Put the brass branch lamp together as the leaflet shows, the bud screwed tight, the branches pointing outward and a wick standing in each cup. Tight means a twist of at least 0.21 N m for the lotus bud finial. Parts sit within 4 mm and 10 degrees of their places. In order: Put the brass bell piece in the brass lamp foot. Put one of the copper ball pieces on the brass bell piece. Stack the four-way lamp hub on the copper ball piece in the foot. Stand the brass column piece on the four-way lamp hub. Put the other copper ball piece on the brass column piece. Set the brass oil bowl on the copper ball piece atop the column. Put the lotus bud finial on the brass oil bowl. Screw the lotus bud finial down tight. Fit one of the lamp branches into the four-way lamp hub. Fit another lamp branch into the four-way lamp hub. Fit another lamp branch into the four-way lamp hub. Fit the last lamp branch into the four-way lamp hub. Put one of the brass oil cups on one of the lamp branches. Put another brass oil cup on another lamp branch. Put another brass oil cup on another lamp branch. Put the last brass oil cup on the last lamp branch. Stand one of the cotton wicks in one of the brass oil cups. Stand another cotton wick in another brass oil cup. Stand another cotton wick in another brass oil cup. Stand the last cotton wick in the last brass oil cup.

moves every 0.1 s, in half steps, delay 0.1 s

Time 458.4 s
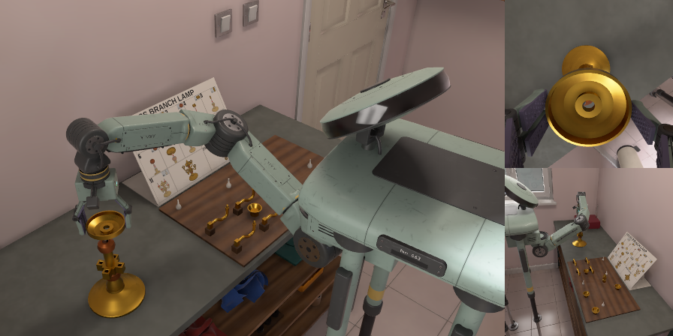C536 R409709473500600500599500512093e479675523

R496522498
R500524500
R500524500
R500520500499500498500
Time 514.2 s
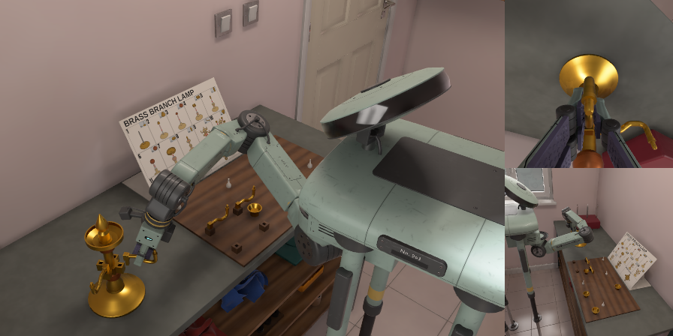C536 R429731470462592506486500401009e495687545

R491500502
R488500502
R488502502
R490502503
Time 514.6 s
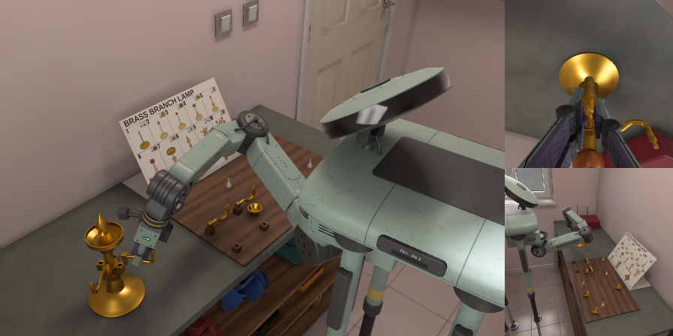C536 R427732470463593506486500401009e494687544

R490500503
R488500502
R488500502
R491502502
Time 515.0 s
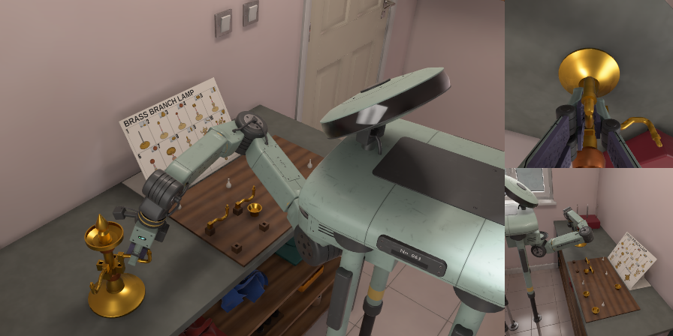C536 R425732470463593506486500401009e493687544

R496506501
R497510500
R500512500
R500512500
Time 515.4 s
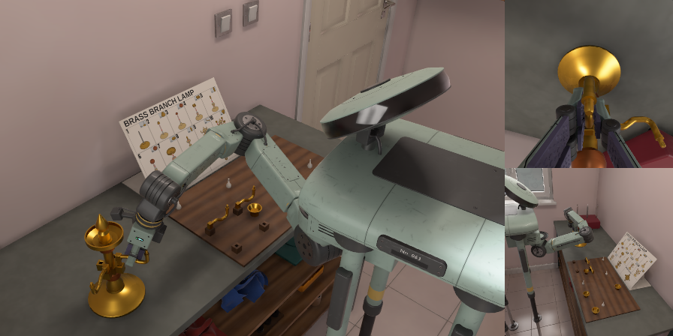C536 R424734471462592506486500401009e493688544

R500510500
R500510500
R500510500
R500510500
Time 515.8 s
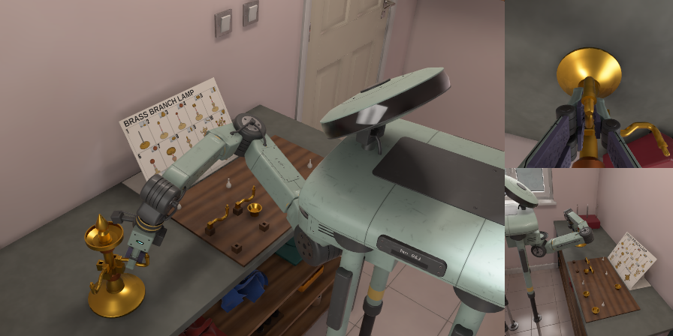C536 R424736471462592506486500401009e493689544

R500510500
hold
hold
R500502500500500500519
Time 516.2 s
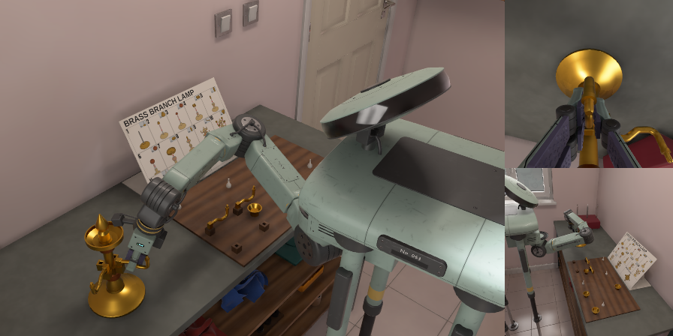C536 R424737471462592506486500401009e493690544

hold
hold
hold
hold
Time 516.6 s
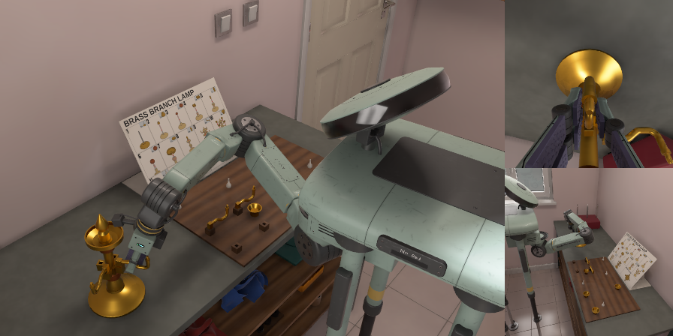C536 R424738471462592506486500401023e493690545

hold
hold
hold
R507486499
R513470500
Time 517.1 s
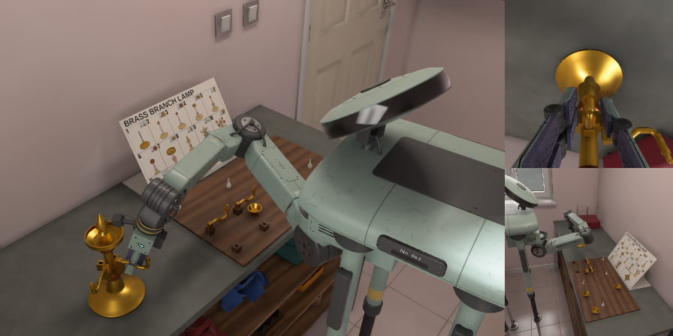C536 R424737471462592506486500401028e493689545

R516462507500506497500
R518464519499516496500
R515472540498530491500
R513484559495542488500
